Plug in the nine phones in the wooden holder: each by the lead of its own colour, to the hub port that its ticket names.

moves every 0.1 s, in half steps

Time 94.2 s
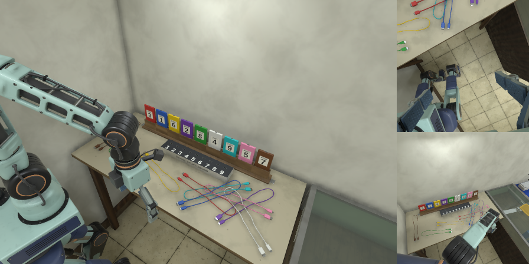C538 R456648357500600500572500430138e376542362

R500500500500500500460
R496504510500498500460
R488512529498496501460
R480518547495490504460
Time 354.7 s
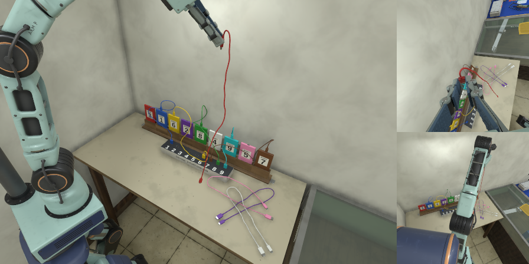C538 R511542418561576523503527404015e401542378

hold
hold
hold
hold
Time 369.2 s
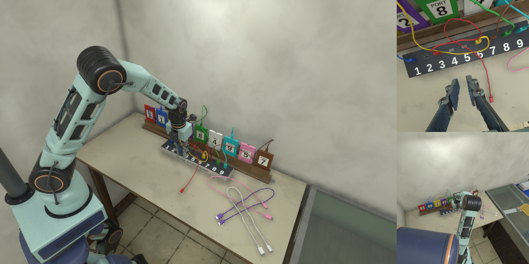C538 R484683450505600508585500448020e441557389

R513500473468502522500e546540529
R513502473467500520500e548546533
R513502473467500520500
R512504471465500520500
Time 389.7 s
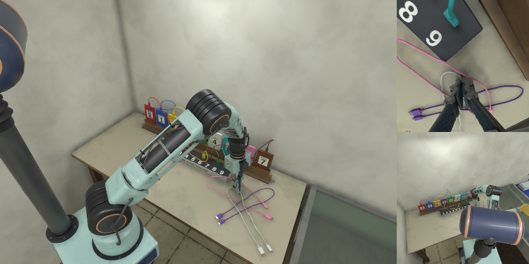C538 R547707419511598482584500554001e506578378

R498460501
R496434501
R494420500
R488406503
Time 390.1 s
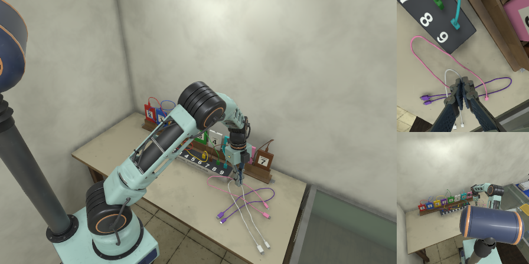C538 R546692419512598482584500554001e502571374

R484400504
R481398506
R480400504
R480400504
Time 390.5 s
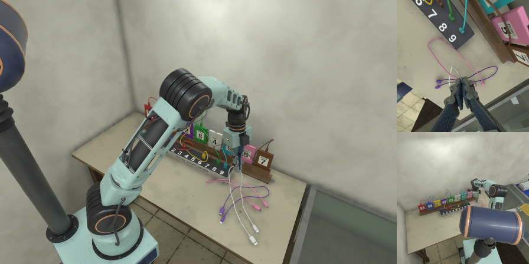C538 R542670420512598482584500555001e492561369

R480400504
R480402504
R483398505
R484400504
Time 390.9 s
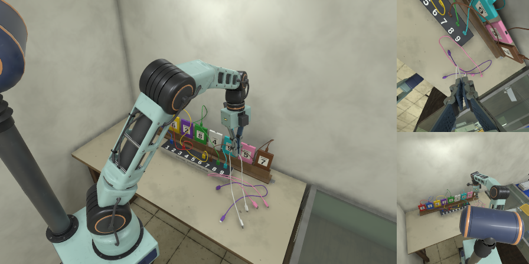C538 R538648421512598482584500554001e483554365

R486400503
R488398503
R492398501
R494398500e491496495
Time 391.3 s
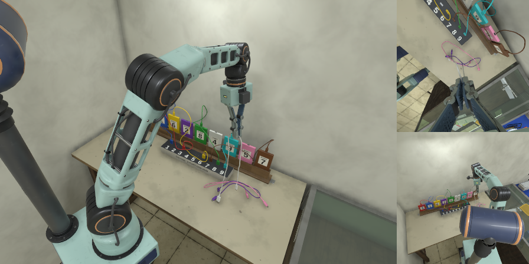C538 R536626422512598482584500555001e477550363

R494404500498502501500
R496416500
R496430501
R500450500
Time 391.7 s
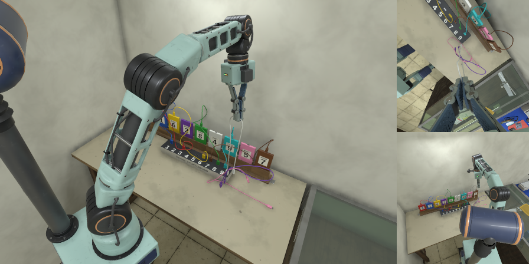C538 R535608422511598482584500554001e476550363

R502468499
R500482500
hold
R500500500
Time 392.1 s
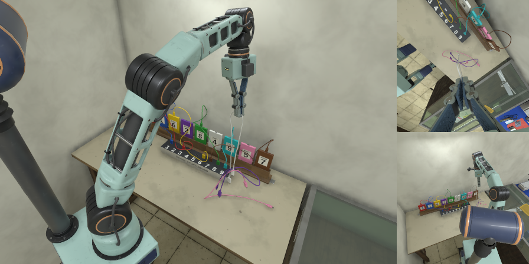C538 R535605422511598481584501554001e477551364

hold
hold
hold
hold
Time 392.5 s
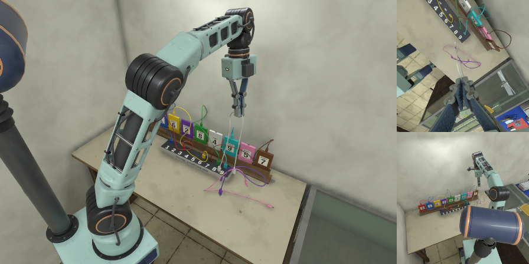C538 R535605422511598481584501554001e477551364

hold
hold
hold
hold
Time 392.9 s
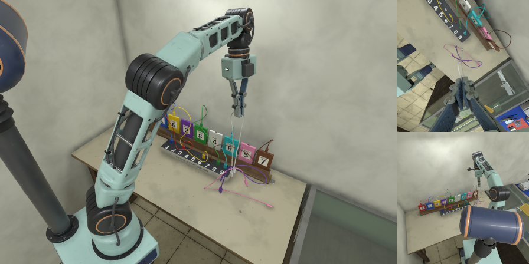C538 R535605422511598481584501554001e477551364

hold
hold
hold
hold
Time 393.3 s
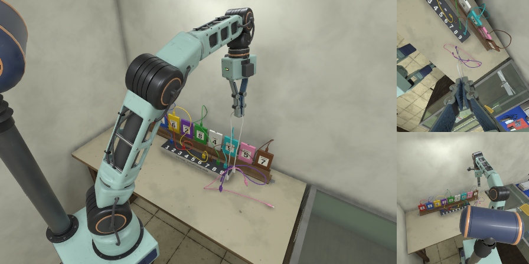C538 R535605422511598481584501554001e477551364

hold
hold
hold
hold
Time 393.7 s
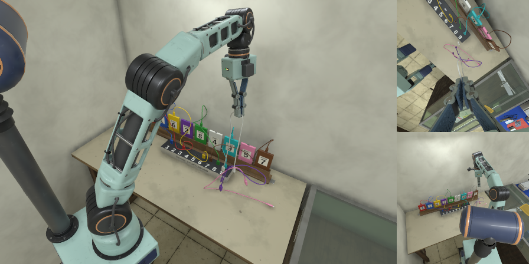C538 R535605422511598481584501554001e477551364

hold
hold
hold
hold
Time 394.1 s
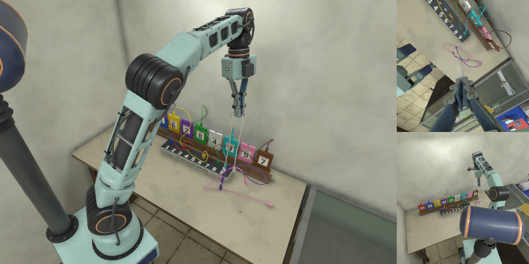C538 R535605422511598481584501554001e477551364

hold
hold
hold
hold
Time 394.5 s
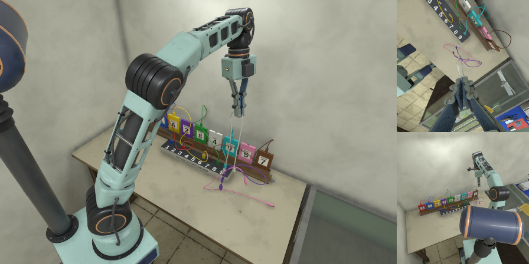C538 R535605422511598481584501554001e477551364

hold
hold
hold
hold
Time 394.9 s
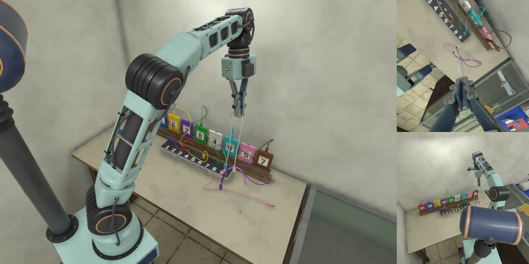C538 R535605422511598481584501554001e477551364

hold
hold
hold
hold
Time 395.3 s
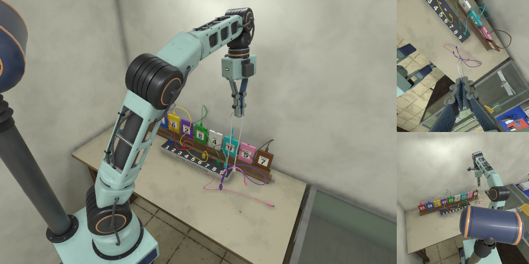C538 R535605422511598481584501554001e477551364

hold
hold
hold
hold
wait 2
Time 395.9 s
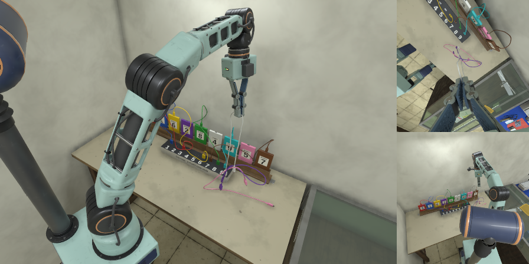C538 R535605422511598481584501554001e477551364

hold
R501542493500466500500
R503586486500432500500
R503604480500410500500
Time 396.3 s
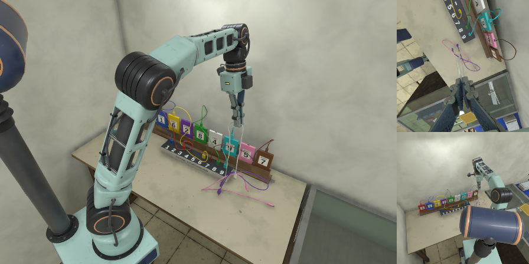C538 R536617420517598486562501579001e473548360

R503596481500400500500
R504574483500394500500
R504544488501394502500
R501524491501394502500
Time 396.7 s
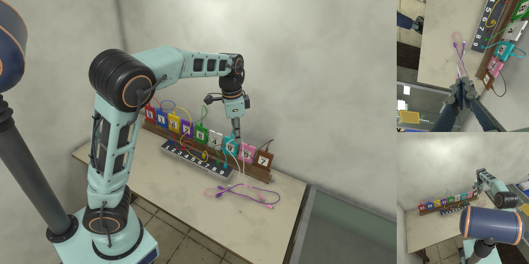C538 R536631416521598502487500599001e465544352

R500514496500398500500
R501502497500428500500
R500480500500458500500
R498410505500480500500
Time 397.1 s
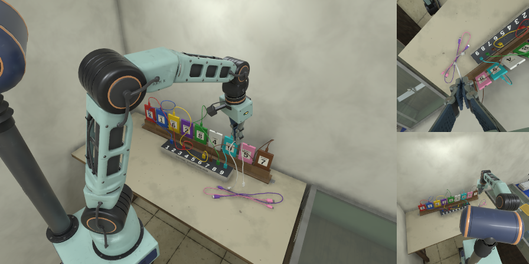C538 R537629416518598512444500583001e461543349

R494346511
R492350512498500501500
R494392511
R499448507
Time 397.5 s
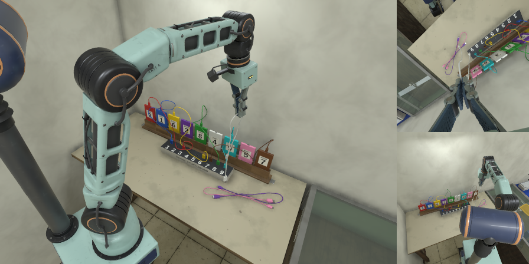C538 R536601418518598512443500582001e459543349

R499482503
hold
hold
hold
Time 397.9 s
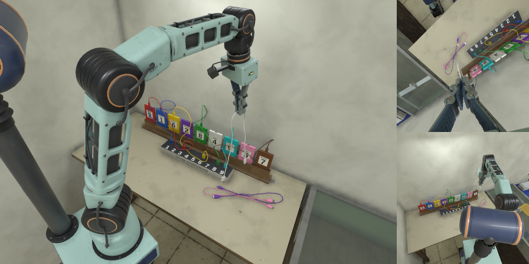C538 R535600419518598512443500582001e460543349

hold
hold
hold
hold
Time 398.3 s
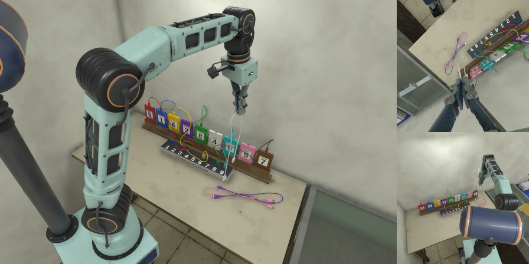C538 R535600419518598512443500582001e460543349

hold
hold
hold
hold
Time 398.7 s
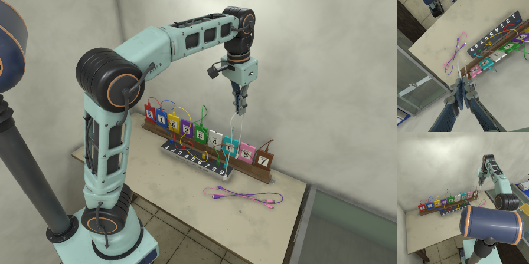C538 R535600419518598512443500582001e460543349

hold
hold
hold
hold
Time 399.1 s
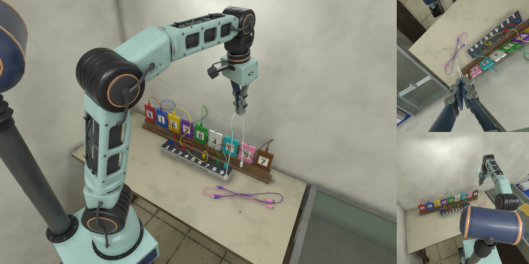C538 R535600419518598512443500582001e460543349

hold
hold
hold
hold
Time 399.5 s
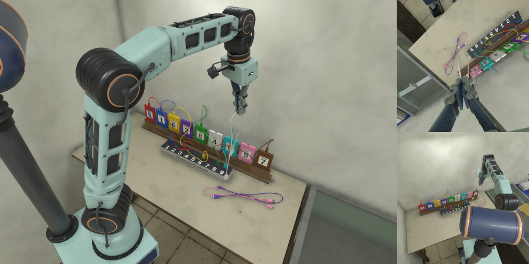C538 R535600419518598512443500582001e460543349

hold
hold
hold
hold
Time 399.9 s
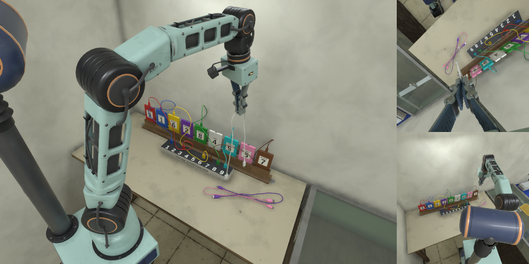C538 R535600419518598512443500582001e460543349

hold
hold
hold
hold
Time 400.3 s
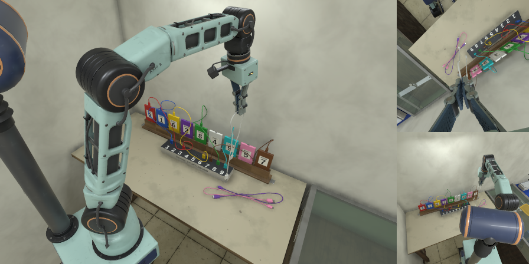C538 R535600419518598512443500582001e460543349

hold
hold
hold
hold
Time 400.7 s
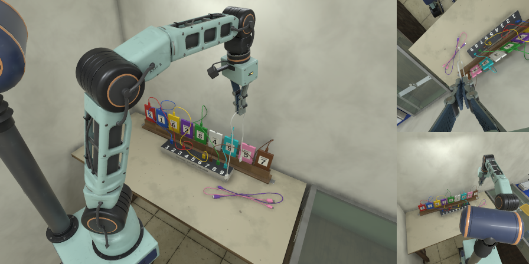C538 R535600419518598512443500582001e460543349

hold
hold
hold
hold
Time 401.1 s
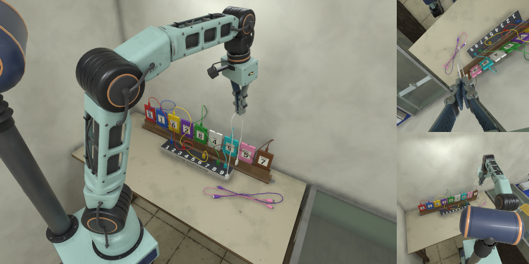C538 R535600419518598512443500582001e460543349

hold
hold
hold
hold
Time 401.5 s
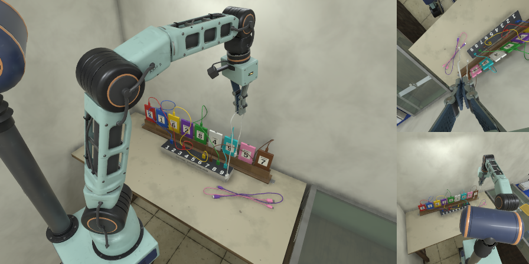C538 R535600419518598512443500582001e460543349

hold
hold
hold
hold
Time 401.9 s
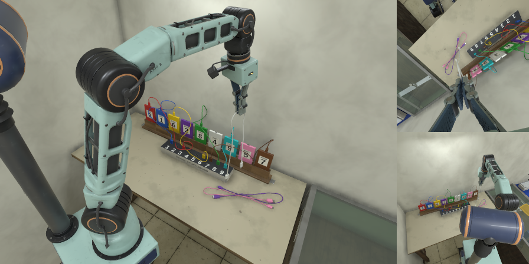C538 R535600419518598512443500582001e460543349

hold
hold
hold
hold
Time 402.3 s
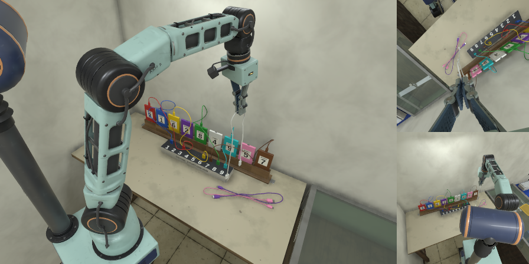C538 R535600419518598512443500582001e460543349

hold
hold
hold
hold
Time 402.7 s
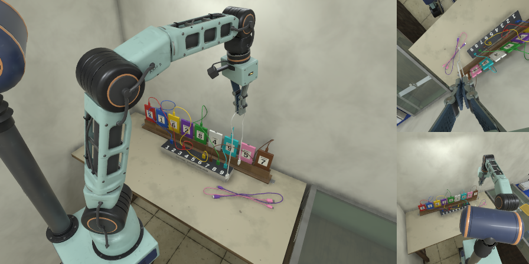C538 R535600419518598512443500582001e460543349

hold
hold
hold
hold
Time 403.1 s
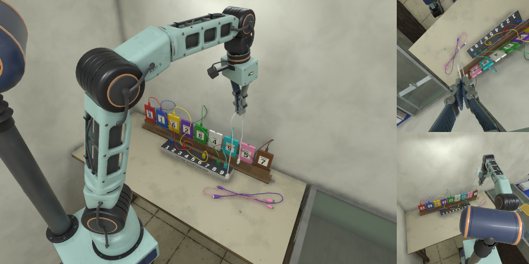C538 R535600419518598512443500582001e460543349

hold
hold
hold
hold
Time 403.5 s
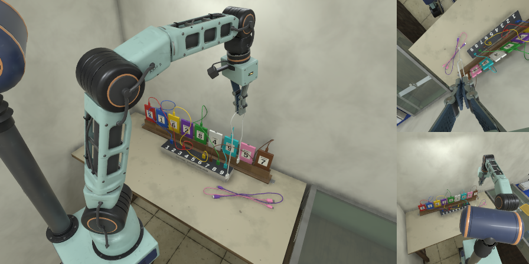C538 R535600419518598512443500582001e460543349

hold
hold
hold
hold
hold
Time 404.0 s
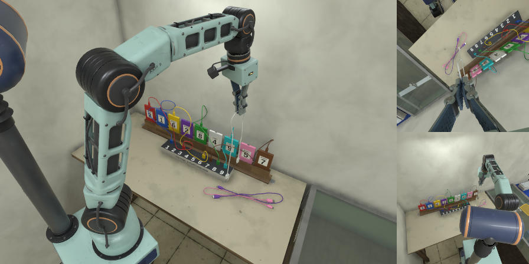C538 R535600419518598512443500582001e460543349

R480492499499502503500
R458484502496504506500
R434480507490508508500
R420486515487512512500
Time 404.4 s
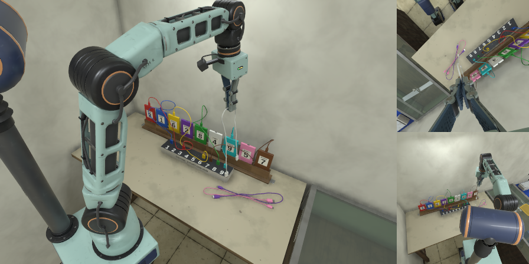C538 R525597419514599507447502585001e457543350

R419512530483516516500e529506512
R427542542478518515500e556514523
R445572539481520512500
R451586533483522507500
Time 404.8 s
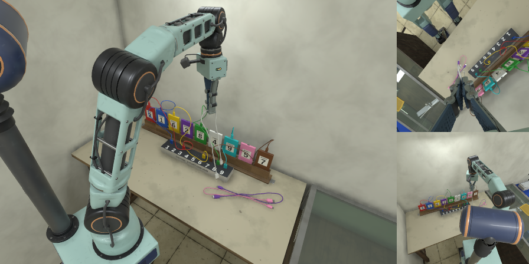C538 R510608427505599491459510591001e465545355

R443584525487524501500
R433580527488524498500
R424568526491524495500
R417562529493524492500
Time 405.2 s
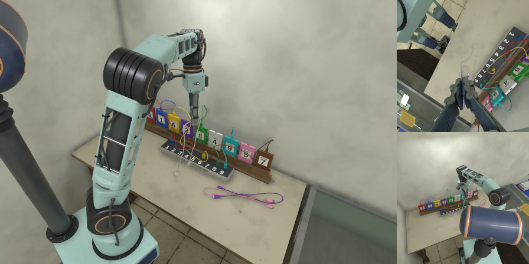C538 R495625432505598481477520595001e467546361

R415554530497522488500
R412552529501522487500
R410554528503522486500
R414558528507520486500
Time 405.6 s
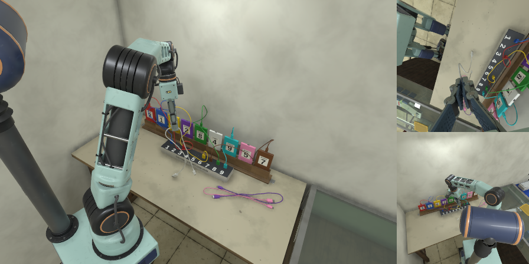C538 R475637438513597479494522597001e464547367

R416562527511516489500
R419566524513514490500
R423572522516510491500
R426576521517506495500
